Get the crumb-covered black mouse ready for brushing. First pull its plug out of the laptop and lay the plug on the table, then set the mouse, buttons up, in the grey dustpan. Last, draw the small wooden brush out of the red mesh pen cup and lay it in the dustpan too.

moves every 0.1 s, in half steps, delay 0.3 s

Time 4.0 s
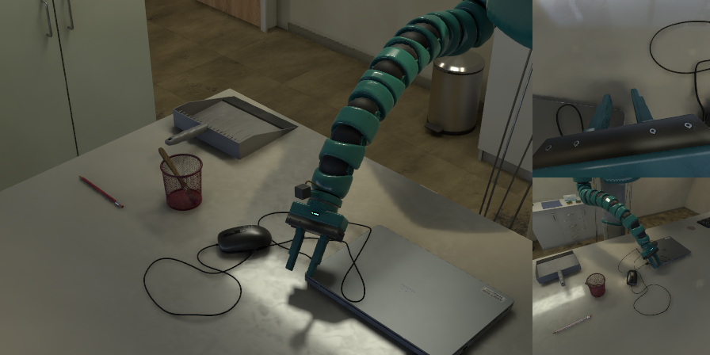C534 R514773572465567435412500547034e564711659

R502496502
Re500496498
Re502492494
Re504486490
Re507484488
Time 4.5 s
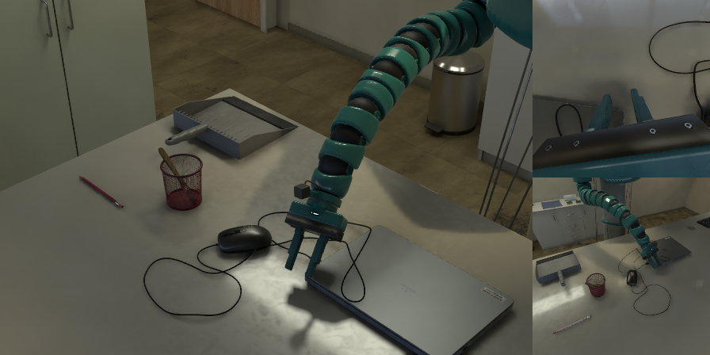C534 R514773572465567434412500547034e564711659

hold
Re507492488
hold
hold
R502500502e508500492
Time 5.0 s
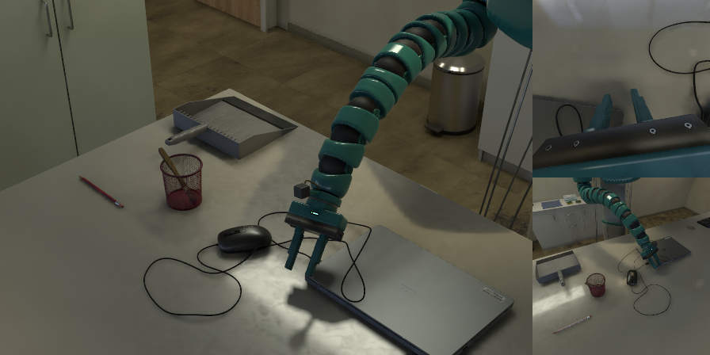C534 R514773572465567434412500547034e565708657

Re510502491
hold
R504500502e514508495
Re516512495
R504500502e518516497
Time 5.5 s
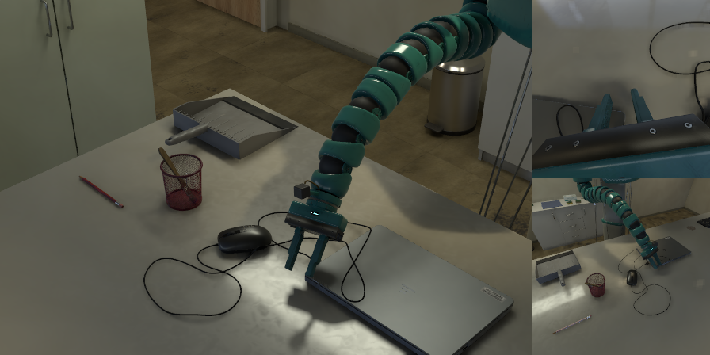C534 R514773572465567434412500547034e567707655

Re516520497
R500496502e518526497
R494504500e512546497
R484514495500500502500
R488528497
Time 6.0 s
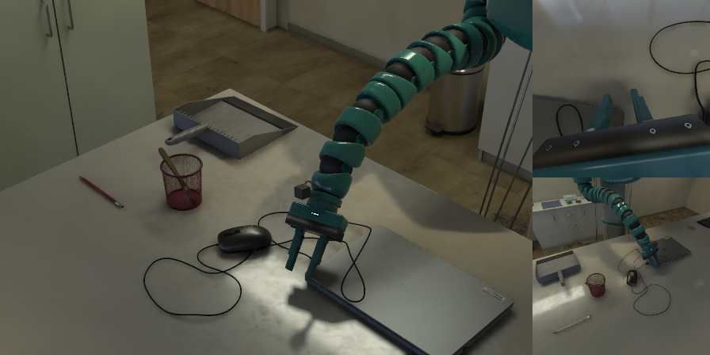C534 R514773572465567434412500547034e571712654

R502530504e502538504
R511516513
R523506519
R527502523500498500500e536502506
R533504528e540514510
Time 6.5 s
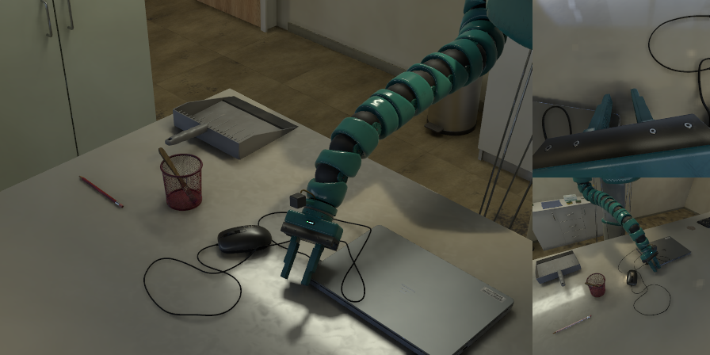C534 R512778572465567434412500547034e572723654

R537504530e535506512
R537504530e531498512
R531504524
R529504521502500500500
R527498519502498500500
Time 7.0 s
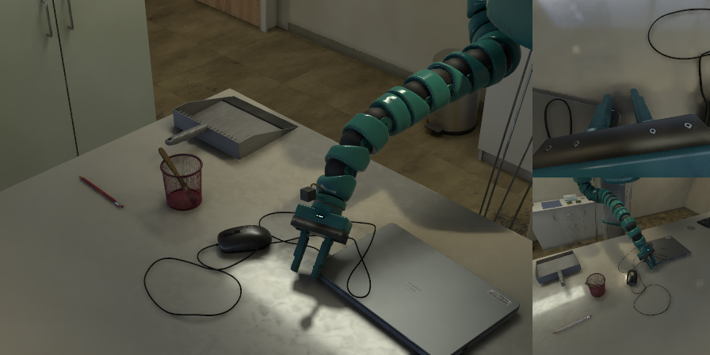C534 R518778578465566434411500547033e581722657

R523490515502496498500
R512478507500486496500
R500466496498474492500
R492468498496466492500
R494480502494458494500
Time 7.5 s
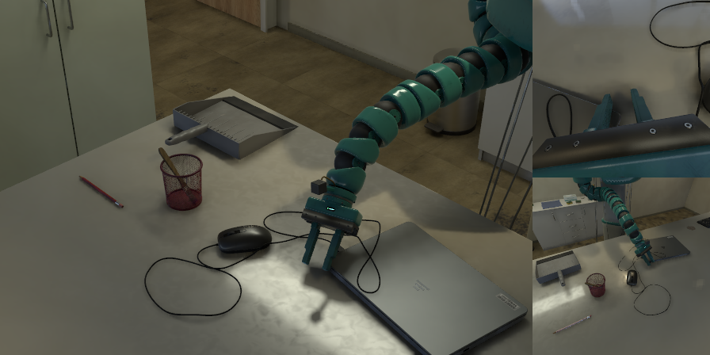C534 R523777582469567433410501543034e585720660

R505490520494454496500
R518492545498450498500
R527490561500448502500
R531490570498446506500
R531492568494446506500
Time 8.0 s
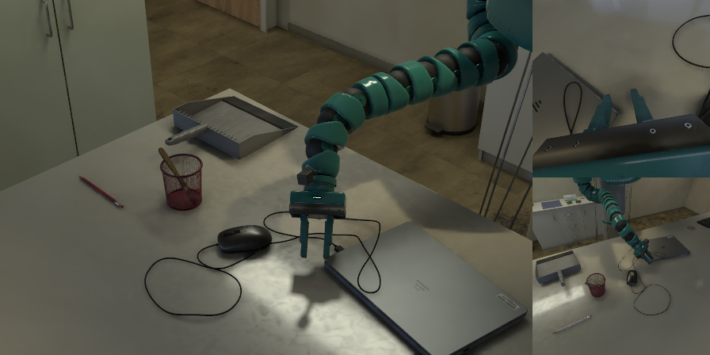C534 R524772587502566425400505503034e569722667

R529494562494446506500e444524545
R524492551494450504500
R518496541496456500500
R513496529496466498500
R509496520498476498500
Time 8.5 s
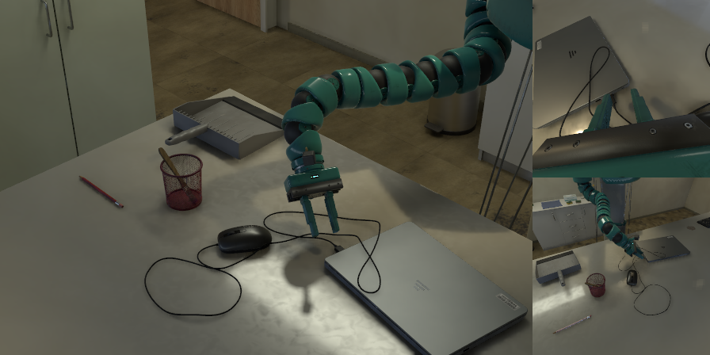C534 R530770603531564430409499459034e557727679

R507498512500486498500
R506498506
R504498504500498498500
hold
hold
